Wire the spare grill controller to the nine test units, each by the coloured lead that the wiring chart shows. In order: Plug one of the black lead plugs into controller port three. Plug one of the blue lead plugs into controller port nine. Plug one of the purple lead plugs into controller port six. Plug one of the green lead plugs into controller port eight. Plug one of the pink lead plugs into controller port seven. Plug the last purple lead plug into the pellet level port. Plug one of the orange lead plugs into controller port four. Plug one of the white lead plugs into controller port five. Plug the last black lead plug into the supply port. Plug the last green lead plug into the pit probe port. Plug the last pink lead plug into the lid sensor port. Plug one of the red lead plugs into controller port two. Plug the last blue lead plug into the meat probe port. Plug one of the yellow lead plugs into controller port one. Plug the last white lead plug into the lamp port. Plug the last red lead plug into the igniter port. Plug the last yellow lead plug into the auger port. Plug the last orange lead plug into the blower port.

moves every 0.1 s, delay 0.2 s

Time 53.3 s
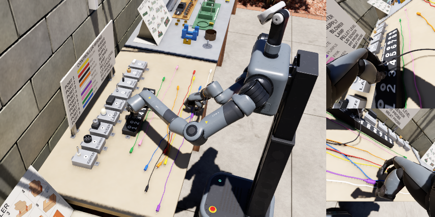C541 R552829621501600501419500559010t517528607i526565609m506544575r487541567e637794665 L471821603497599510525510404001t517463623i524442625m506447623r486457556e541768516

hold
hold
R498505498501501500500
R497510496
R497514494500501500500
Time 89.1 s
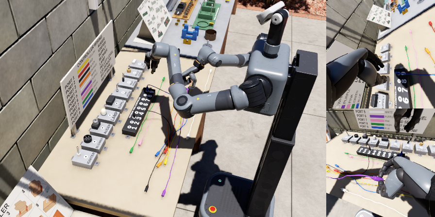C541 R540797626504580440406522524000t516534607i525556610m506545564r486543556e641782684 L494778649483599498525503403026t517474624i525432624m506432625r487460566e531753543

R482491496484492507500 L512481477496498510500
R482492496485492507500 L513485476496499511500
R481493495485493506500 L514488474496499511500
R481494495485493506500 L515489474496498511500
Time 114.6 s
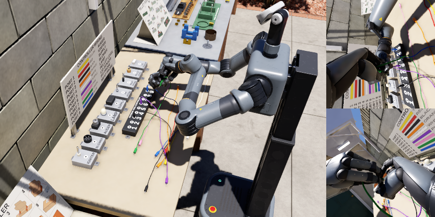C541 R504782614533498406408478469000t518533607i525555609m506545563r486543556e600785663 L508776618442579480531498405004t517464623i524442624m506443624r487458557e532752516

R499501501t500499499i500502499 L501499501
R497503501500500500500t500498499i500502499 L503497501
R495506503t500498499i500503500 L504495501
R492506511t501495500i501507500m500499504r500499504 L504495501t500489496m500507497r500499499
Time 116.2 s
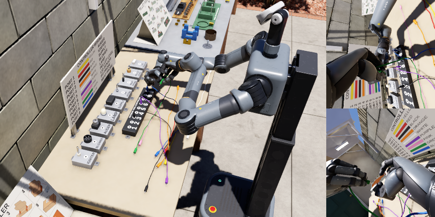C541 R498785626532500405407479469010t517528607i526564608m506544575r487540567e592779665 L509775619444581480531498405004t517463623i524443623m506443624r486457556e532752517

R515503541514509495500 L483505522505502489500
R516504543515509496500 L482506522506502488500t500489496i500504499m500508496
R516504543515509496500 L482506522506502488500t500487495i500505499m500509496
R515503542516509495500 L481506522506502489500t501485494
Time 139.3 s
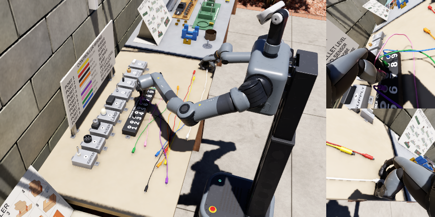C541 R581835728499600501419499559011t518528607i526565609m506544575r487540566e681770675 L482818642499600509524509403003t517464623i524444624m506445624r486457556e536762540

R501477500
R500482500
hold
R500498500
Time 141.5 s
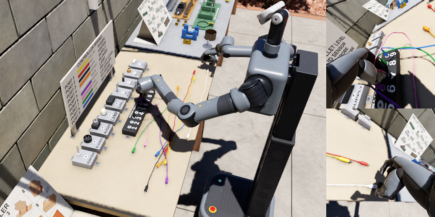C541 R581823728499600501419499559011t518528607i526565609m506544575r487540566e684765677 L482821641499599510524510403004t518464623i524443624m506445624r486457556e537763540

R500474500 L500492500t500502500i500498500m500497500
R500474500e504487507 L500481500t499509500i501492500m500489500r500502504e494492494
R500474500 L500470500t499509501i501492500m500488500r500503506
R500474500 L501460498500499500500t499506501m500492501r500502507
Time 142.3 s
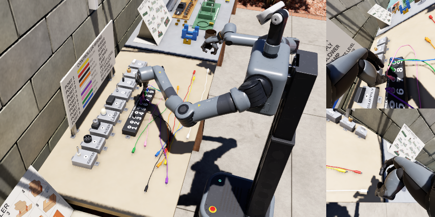C541 R581801728499600501419499559011t518528607i526565609m506544575r487540566e687756681 L482801640498599510525510404025t517474623i525432624m506432625r487460565e533758535

R500488499 L505485454498489499500
L505489451497488498500
R500499500 L505491451498488498500
L506493450498488498500e513495457
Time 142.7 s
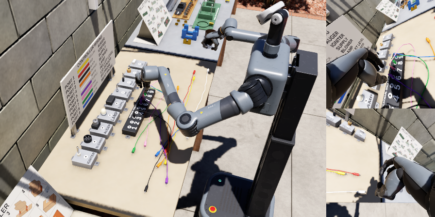C541 R581794728499600501419499559011t518528607i526565609m506544575r487540566e687754683 L484793622498600507540508409025t517474624i525432624m506432625r487460567e534757519

L506496450497487498500e515492458
L505497449497487498500
L505497449497488498500
L505497452498488499500
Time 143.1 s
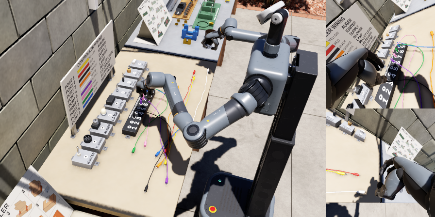C541 R581794728499600501419499559011t518528607i526565609m506544575r487540566e687754683 L487790601499600504557504418025t517474624i525432624m506432625r487460567e540755501

L505497456498489499500
L504498467498491499500
L502499478498494499500
L501500490
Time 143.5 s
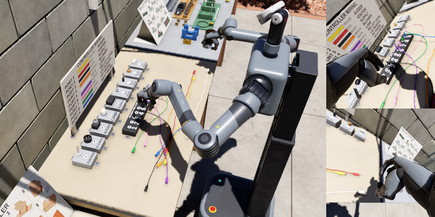C541 R581794728499600501419499559011t518528607i526565609m506544575r487540566e687754683 L489788580500600501570501429025t517474624i525432624m506432625r487460567e549751485

L500500497
R500500500
hold
hold
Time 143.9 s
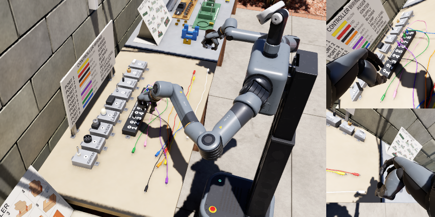C541 R581794728499600501419499559011t518528607i526565609m506544575r487540566e687754683 L490788576501600500573500431025t517474624i525432624m506432625r487460567e552749481

hold
Lt500501500i500498501
Lt500509502i501489503m500508494
Lt500523502i502476502m500519478
Lt500532499i503469499m500520464
Lt500529496i502475496m500512463
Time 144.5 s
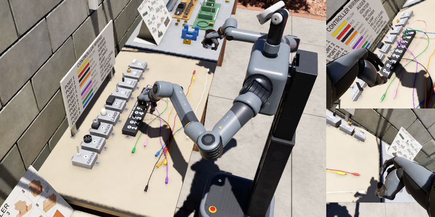C541 R581794728499600501419499559011t518528607i526565609m506544575r487540566e687754682 L490788576501600500573499431032t517480625i526425627m506438621r487460567e552749481

Lm500505474
Lm500501489
Lm500501495
hold
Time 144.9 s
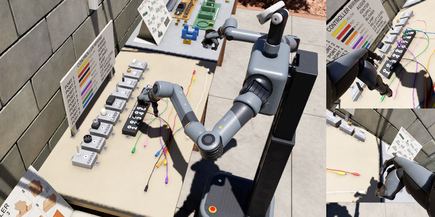C541 R581794728499600501419499559011t518528607i526565609m506544575r487540566e687754682 L490788576501600500573499431068t516511622i529399625m506455578r487460567e552749481

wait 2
Rt500500501i500501502m500500501
Rt499494508i501509510m500501512
Rt499479515i502525515m500512532
Rt500466513i503533511m500542545
Rt501469506i503528503m500555536
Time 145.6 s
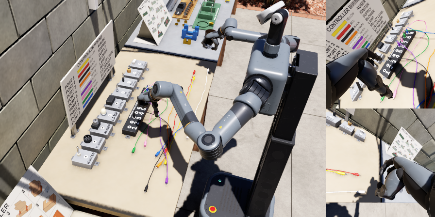C541 R581794728499600501419499559013t517526610i526568613m506544578r487540566e687754682 L490788576501600500573499431069t516513622i529399625m506456575r487460567e552749481

Ri501514499m500548515
Rt500491499i501507499m500527502
Rm500511499
hold
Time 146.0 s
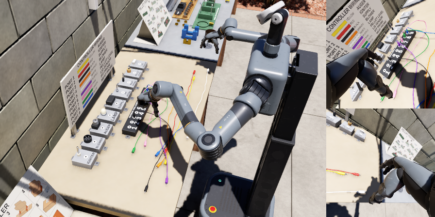C541 R581794728499600501419499559093t517491623i529603624m506596626r487540566e687754682 L490788576501600500573499431069t516513622i529399625m506456575r487460567e552749481

Rt500499500
hold
hold
hold
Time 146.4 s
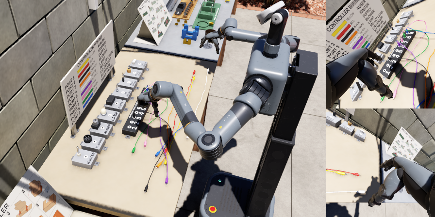C541 R581794728499600501419499559096t517487622i529607623m506607625r487540566e687754682 L490788576501600500573499431069t516513622i529399625m506456575r487460567e552749481

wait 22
B500500499
B500500493
B500500484
B500500473
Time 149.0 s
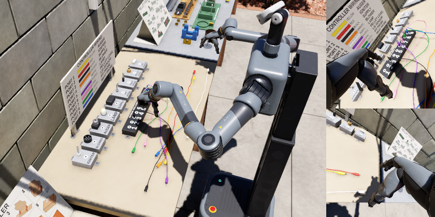C541 R581794728499600501420499559096t517487622i529607623m506607625r487540566e687754682 L490788577501600500573499431069t516513622i529399625m506456575r487460567e552749481

R501500501 L500500502 B500500464
R502500501 B500500456
B500500449
R501500500 B500500442
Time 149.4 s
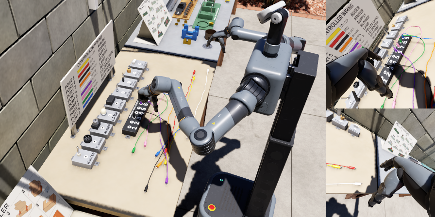C541 R595794732499600501425499566096t517487622i529607623m506607625r487540566e694754679 L490788589501600500566500425069t516513622i529398625m506456575r487460567e545749487

L501500501 B500500436
B500500430
B500500426
R501500500 B500500422
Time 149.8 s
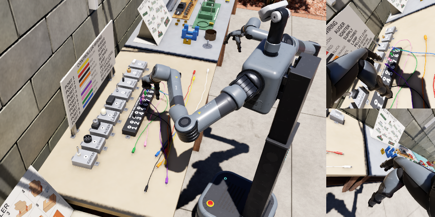C541 R623794737500600501438499578096t517487622i529607623m506607625r487540566e710754667 L495788615501600500552499415069t516513622i529398625m506456575r487460567e531749504

R501500500 B500500419
L500499500 B500500417
B500500418
B500500419
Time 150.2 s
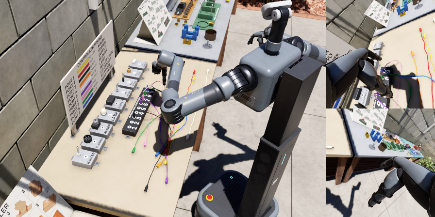C541 R661794736500600501458499591096t517487622i529607623m506607625r487540566e729754647 L507788648501600500531499405069t516513622i529398625m506456575r487460567e517750531

B500500421
B500500423
B500500428
B500500433
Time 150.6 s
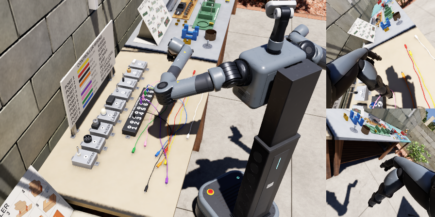C541 R694794727500600501478499598096t517487622i529607623m506607625r487540566e743754623 L525788674501600499510499400069t516513622i529398625m506456575r487460567e509750561

L500500499 B500500439
B500500446
L499500499 B500500454
R499499500 B500500462
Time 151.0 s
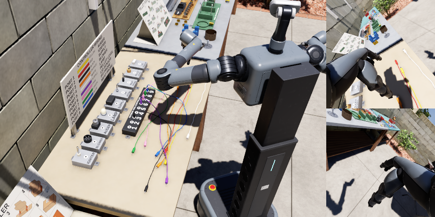C541 R726794710500600501501499600096t517487622i529607623m506607625r487540566e750754600 L550788696500600499487499401069t516513622i529398625m506456575r487460567e508750587

B500500471
R499500501 L499500500 B500500480
R499500501 B500500489
L498500499 B502500497
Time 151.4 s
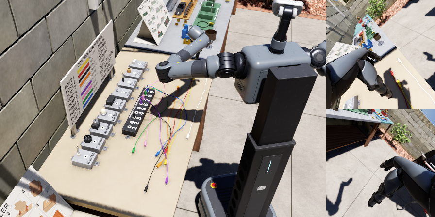C541 R740794699500600501512499599096t517487622i529607623m506607625r487540566e752754586 L563788704500600499476499403069t516513622i529398625m506456575r487460567e510749602

B511500500
R499500501 B524500501
B537500501
B548500501
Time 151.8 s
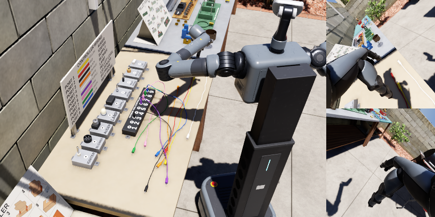C541 R741794700500600502513498599096t517487622i529607623m506607625r487540566e752754585 L564787707500600500475500403069t516513622i529398625m506456575r487460567e510749606

B556500500
B561500500
L500500500 B563500500
B561500500
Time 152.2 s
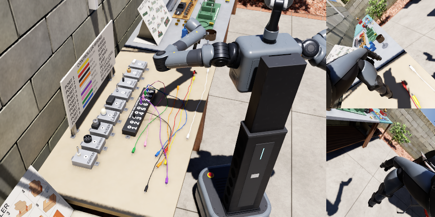C541 R736794723500600501513499599096t517487622i529607623m506607625r487540566e748754605 L559788729500600499475499403069t516513622i529398625m506456575r487460567e507749625

B556500500
B549500500
B540500500
B527500500
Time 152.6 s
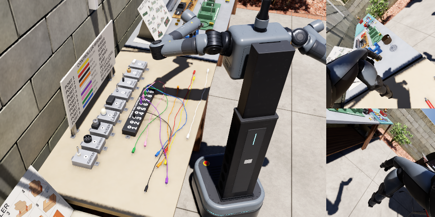C541 R731794749500600501513499599096t517487622i529607623m506607625r487540566e743754631 L554789755500600499475499403069t516513622i529398625m506456575r487460567e502749651

B514500500
B504500501
B499500505
B499500512
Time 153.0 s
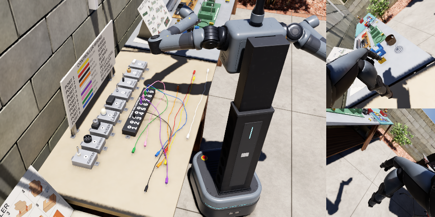C541 R729794759500600500513499599096t517487622i529607623m506607625r487540566e741754644 L552789765500600499475499403070t516513622i529397625m506456575r487460567e499749664

B500500520
B500500527
R498500502 L498501501 B500500532
B500500537
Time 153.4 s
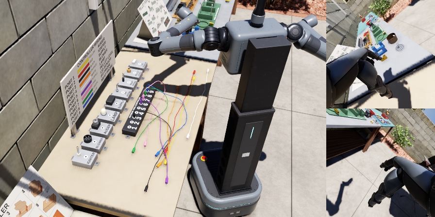C541 R725794762500600501509499600096t517487622i529607623m506607625r487540566e741754647 L548788761500600499479499402070t516513622i529397625m506456575r487460567e499749660

B500500542
B500500547
R499500501 B500500552
R499500501500499500500 B500500556
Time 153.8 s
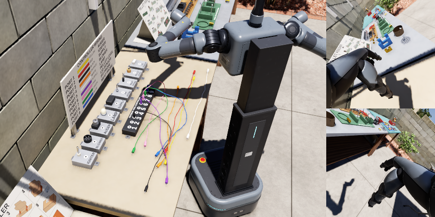C541 R709794773500600501497499600096t517487622i529607623m506607625r487540566e739754660 L533788751500600499491499400070t516513622i529397625m506456575r487460567e497749646

R499500500 L499500500 B500500561
L499500499 B500500566
B500500570
B500500573
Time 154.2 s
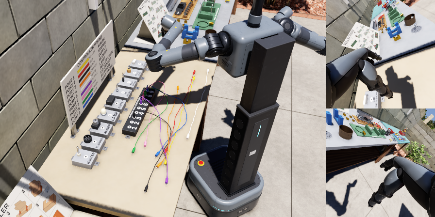C541 R688794784500600501481499598096t517487622i529607623m506607625r487540566e733754679 L517788736501600499506499400070t516513622i529397624m506456575r487460567e497749624

B500500576
B500500579
R499500500 L500500499 B500500582
B500500584
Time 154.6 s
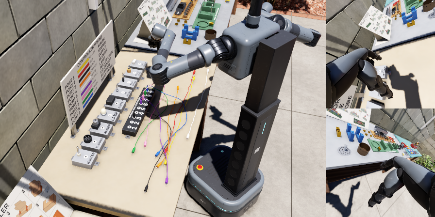C541 R650794795500600501458499591096t517487622i529607623m506607625r487540566e722754701 L496788707501600500530499405070t516513622i529397624m506456575r487460567e503749597

B500500585
B500500586
L500499500500499500500 B500500587
B500500587
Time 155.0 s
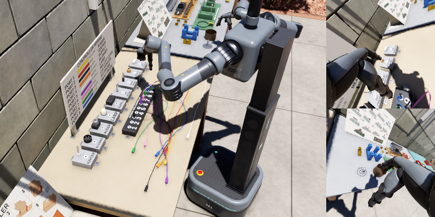C541 R609794796499600501436499577096t517487622i529607623m506607625r487540566e703754724 L483788672501600500553499415070t516513622i529397624m506456575r487460567e517749568

B500500586
B500500585
B500500583
L501500500 B500500582
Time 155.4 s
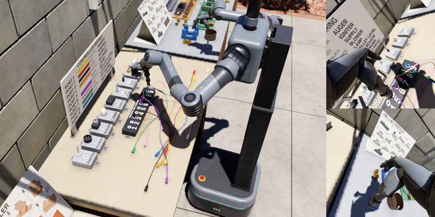C541 R568794787499600501419499558096t517487622i529607623m506607625r487540566e678754741 L478788634501600500574499432070t516513622i529397624m506456575r487460567e538749542

B500500580
B500500578
B500500574
L500500500 B500500571
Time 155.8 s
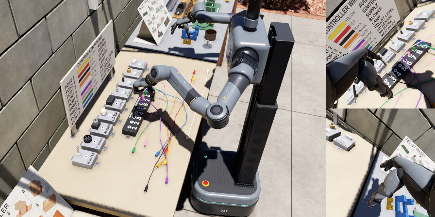C541 R534794769499600500407499537096t517487622i529607623m506607625r487540566e651754751 L483788599501600500588499452070t516513622i529396624m506456575r487460567e564749524

B500500567
R501500501 B500500563
B500500558
B500500553
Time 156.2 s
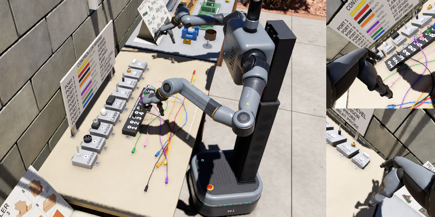C541 R508794747499600500401499516096t517487622i529607623m506607625r487540566e625754754 L494788570501600500596499472070t516513622i529396624m506456575r487460567e590749514

L500500501 B500500548
B500500543
B500500537
R501500501 L500500500500501500500 B500500532
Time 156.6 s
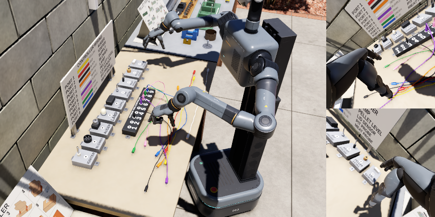C541 R492794727499600500400499500096t517487622i529607623m506607625r487540566e606754752 L507788551501600501599499487070t516513622i529396624m506456575r487460567e611749510

B500500526
L500499501 B500500520
B500500514
R500500501500501500500 L499500501 B500500508
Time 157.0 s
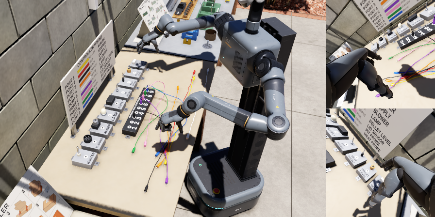C541 R485794715499600500400499491096t517487622i529607623m506607625r487540566e595754750 L515788540501600501600499496070t516513622i529396624m506456575r487460567e623749509

hold
hold
B500500500
hold
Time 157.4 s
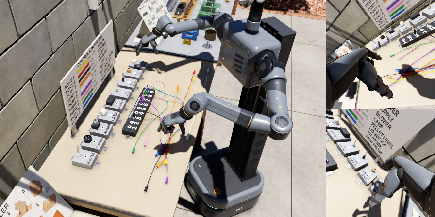C541 R483794712499600500401499490096t517487622i529607623m506607625r487540566e592754749 L517788538501600501600499498070t516513622i529396624m506456575r487460567e627749509

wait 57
R499498493501498501500t500502501i499493502m500498500 L500501495500499500500t501491502i500502501
R498495485502495502500t500507502i499488502m500492500 L499502489500498500500t500485502i499508501
R496491472504491503500t500511502i499485501m500488500 L498504480500497500500t500484498i499511500
R495488462506488504500t500511501i499489500m500488500 L497506472500496500500t500487493i499511498
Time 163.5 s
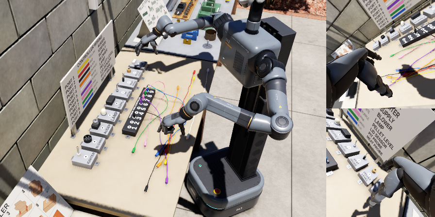C541 R483794710498600501401498488096t517488622i529602625m506606625r487540566e592754749 L517788537501600501600499499065t517508623i529398625m506456575r487460567e627749509

R494487456507486505500t500512500i499491499m500488500 L496507468500495501500t500488486i499510493
R494486454506485506500t500510500i499490500m500488500 L495507467500495501500t500488487i499512486
R494486454506485506500t500511500i499489500m500488500 L496508467500495500500t500489491i499511486
R493486455507485506500t500511500i499488500m500488500 L496508467500495500500t500490496i499510491
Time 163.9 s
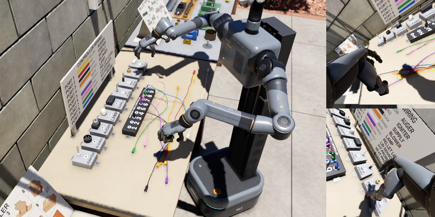C541 R480788694490599509405494469069t517503624i527586625m506590625r487540566e584752750 L515791525500600501600500505037t517488613i527415621m506456575r487460567e629749509

R493486455507484506500t500510500i499488500m500488500 L496511470500495501500t500490499i499510497
R494486454506484505500t500509500i499494500m500488500 L497516473500496501500t500496500i499511500
R494486454506485505500t500509500i499494500m500495500 L498522476500496500500i499505500
R494486454506485506500t500506500i500498500m500498500 L498526480500497500500i499504500
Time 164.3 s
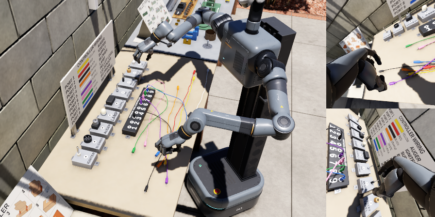C541 R477782675479596516416490447041t517516624i526572625m506574625r487540566e569747749 L514796511500600501599500512017t517476607i526429609m506456575r487460567e629749509

R493486455506485506500t500505499i500494499m500496499 L498529482499497501500
R493486455506485505500t500502500i500499500m500497500 L498530483499497501500t501498500i500502500
R494486455506484505500t500504499i500498499m500498499e464507477 L498528485500497500500t500499500
R494487454506484505500t501513497i500495499m500495498r500500498e465514473 L499527488500497500500t501496499i500504498m500500499r500500499
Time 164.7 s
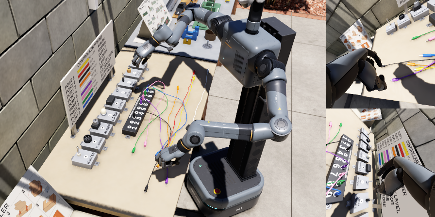C541 R474776655466592520430490429028t517523624i525566624m506568624r487540566e552739744 L513807502499600501599501517014t517476608i526435609m506456575r487460567e628753511

R494487454506484506500t500502500i500499500m500499500r500500501 L499526493t500498500i500501500m500500499r500500501
R494486455506485506500t500507498i500497499m500496499r500500499 L500526497t500497499i500503499r500500499
R494486455506485506500t499495501i500504500m500503501r500500501 L500524500500499500500t500499500i500498501m500500501r500500501
R494486455506485505500i500504501 L500522500
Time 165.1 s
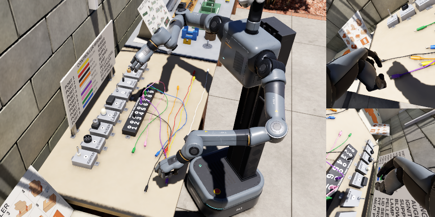C541 R471770635454587520450493414018t518530623i525564624m506565624r487540566e537743733 L512819498499600501598501520010t518473607i525437608m506456574r487460567e625758513

R494486457506485505500m500503501 L500517500
R495487460505486505500 L501511500
R496491470504489504500 L501505500
R498494481502493503500 Lr500500499
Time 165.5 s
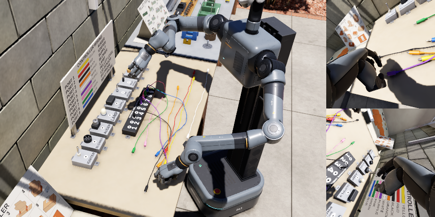C541 R468764616443581517470499405024t517527623i525568625m506567624r487540567e524745717 L512828498499600501598501521009t518472607i526435609m506456575r487460567e624762515

R499497492
R500499499
R500500501500500500500
L500499500500499500500
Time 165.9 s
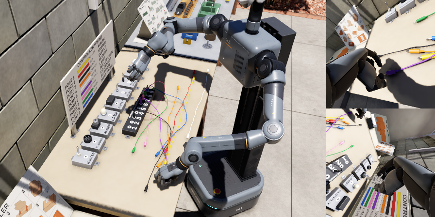C541 R467762608439578514478501402025t517526623i525568625m506568624r487540567e520745710 L512829498499600501598501521009t518472607i526435609m506456575r487460567e624763515

hold
hold
L500504503
L500509505
